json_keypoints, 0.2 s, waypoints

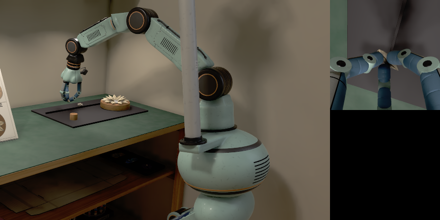R 645 124 65, 21 -1 -98, -93 32 -20, 8, tips 0 -11 145, 11 5 145, -11 5 145. Base. Camera -804 1252 518, 60 -76 -25, -77 -63 9
{"arm": {"points": [619.5, 124.7, 181.8, 657.8, 119.2, 67.3, 632.0, 127.9, 61.7], "thumb": [0.0, -11.2, 145.0], "index": [11.0, 5.2, 145.2], "middle": [-11.2, 5.1, 145.2]}, "base": [0.0, 0.0, 0.000]}

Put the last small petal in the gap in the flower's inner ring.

{"arm": {"points": [609.7, 63.4, 200.5, 632.0, 68.1, 82.0, 609.2, 76.8, 80.6], "index": [8.2, 4.9, 144.2], "middle": [-8.6, 5.2, 144.2]}, "base": [0.5, 0.0, 0.000]}
